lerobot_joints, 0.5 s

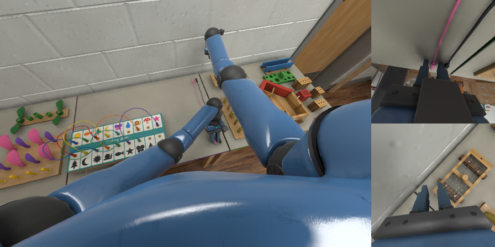R joints 6 63 27 -19 -66 -148, 819 -353 168, 37 -33 -87, -57 -82 6, 23. L joints -51 39 47 25 -104 56, 331 -233 17, -50 -3 -87, 5 -100 0, 23. Torso joints 603. Base. Camera 93 -13 769, 45 -9 -89, -20 -98 0
{"right_j1.pos": 5.6, "right_j2.pos": 63.5, "right_j3.pos": 26.8, "right_j4.pos": -18.5, "right_j5.pos": -66.4, "right_j6.pos": -147.8, "right_grip.pos": 24, "left_j1.pos": -50.7, "left_j2.pos": 39.2, "left_j3.pos": 47.0, "left_j4.pos": 24.6, "left_j5.pos": -103.8, "left_j6.pos": 56.0, "left_grip.pos": 24, "t1.pos": 602.6, "forward.pos": 0.0, "left.pos": 0.0, "turn_left.pos": 0.0}

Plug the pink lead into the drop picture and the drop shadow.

{"right_j1.pos": 5.6, "right_j2.pos": 63.9, "right_j3.pos": 25.8, "right_j4.pos": -18.6, "right_j5.pos": -65.9, "right_j6.pos": -147.7, "right_grip.pos": 24, "left_j1.pos": -50.8, "left_j2.pos": 39.5, "left_j3.pos": 46.2, "left_j4.pos": 24.4, "left_j5.pos": -103.4, "left_j6.pos": 55.8, "left_grip.pos": 0, "t1.pos": 602.5, "forward.pos": 0.0, "left.pos": 0.1, "turn_left.pos": 0.0}
